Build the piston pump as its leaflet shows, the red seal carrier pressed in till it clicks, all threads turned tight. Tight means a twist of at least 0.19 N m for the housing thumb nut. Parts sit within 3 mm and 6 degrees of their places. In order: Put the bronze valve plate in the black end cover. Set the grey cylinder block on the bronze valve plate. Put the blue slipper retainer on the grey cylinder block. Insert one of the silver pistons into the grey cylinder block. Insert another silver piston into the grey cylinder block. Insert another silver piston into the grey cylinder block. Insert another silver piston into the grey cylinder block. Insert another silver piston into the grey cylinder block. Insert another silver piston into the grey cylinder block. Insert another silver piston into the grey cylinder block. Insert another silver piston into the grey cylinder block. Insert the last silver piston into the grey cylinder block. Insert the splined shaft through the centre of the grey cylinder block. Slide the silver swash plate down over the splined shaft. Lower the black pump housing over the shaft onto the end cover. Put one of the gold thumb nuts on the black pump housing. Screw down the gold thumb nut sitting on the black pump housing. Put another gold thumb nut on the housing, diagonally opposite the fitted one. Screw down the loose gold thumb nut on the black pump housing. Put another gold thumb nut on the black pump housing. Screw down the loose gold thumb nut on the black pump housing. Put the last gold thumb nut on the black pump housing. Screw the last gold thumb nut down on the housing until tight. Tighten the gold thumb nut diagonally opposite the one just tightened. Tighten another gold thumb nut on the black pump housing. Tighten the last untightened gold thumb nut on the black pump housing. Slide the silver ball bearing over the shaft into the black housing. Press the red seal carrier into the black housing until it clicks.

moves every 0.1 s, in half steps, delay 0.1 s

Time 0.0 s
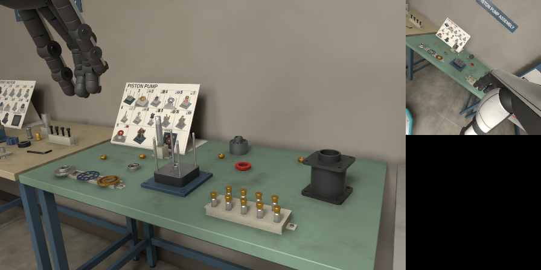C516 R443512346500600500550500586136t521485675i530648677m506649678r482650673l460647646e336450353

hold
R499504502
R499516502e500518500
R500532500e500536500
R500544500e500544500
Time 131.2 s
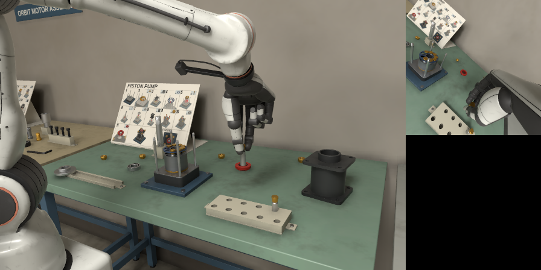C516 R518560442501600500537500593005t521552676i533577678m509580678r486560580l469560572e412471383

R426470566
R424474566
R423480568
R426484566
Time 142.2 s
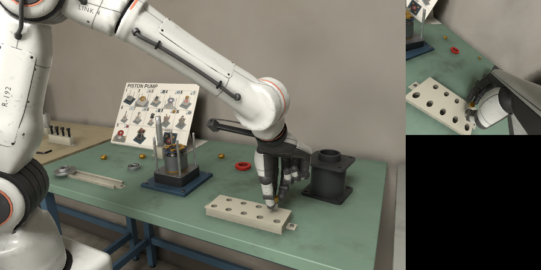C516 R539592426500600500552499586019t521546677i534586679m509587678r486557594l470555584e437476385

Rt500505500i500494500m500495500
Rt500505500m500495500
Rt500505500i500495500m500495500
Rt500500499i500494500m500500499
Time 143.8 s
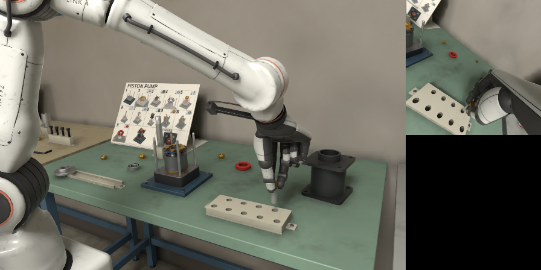C516 R537579427501600501552499585004t522554676i534578678m509580678r486558583l470558575e428474385

R439440548t501510497r500502498l500501498
R428444555m500494497r500502499l500501499
R426452559t501511497i498495498r500502499
R424456562r499502499
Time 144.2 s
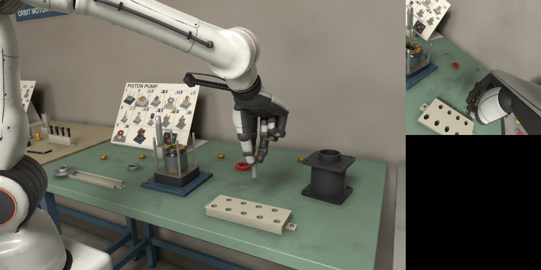C516 R524567438501600500552499585003t522554676i534577678m509580678r486560580l469559572e413471383

R422460561
R422464561
R424466562
R420466564
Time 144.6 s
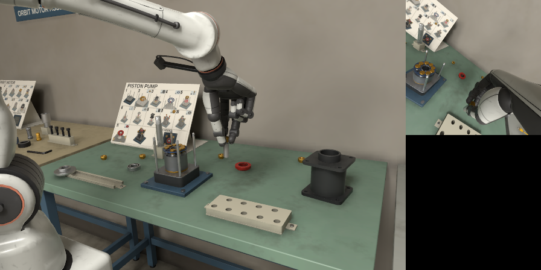C516 R507558452501600500552499585003t522554676i533577678m509580678r485561580l469559572e401472378

R421468563
R421474563
R420478564
R417484565
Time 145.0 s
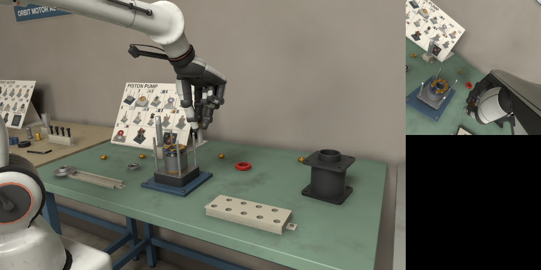C516 R490552466502600500552500585003t522554676i533577678m509580678r485561580l469559572e396473372

R420490564
R429506558
R437522551
R456538535
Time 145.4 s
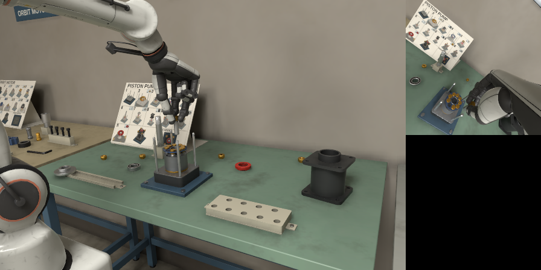C516 R474552479502600499552500585003t522555676i533577678m509580678r485561580l469559572e397473368

R473546521
R488542509t500510496
R496534502
R499520497
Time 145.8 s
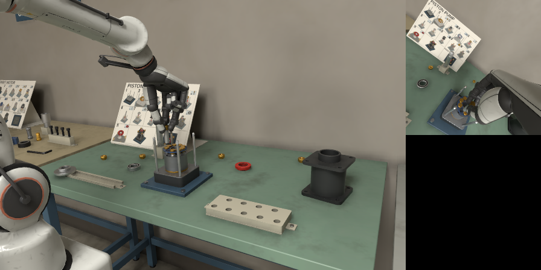C516 R468561484501600500552500585003t521554676i533577678m509580678r485561580l469559572e400472370

hold
hold
hold
hold
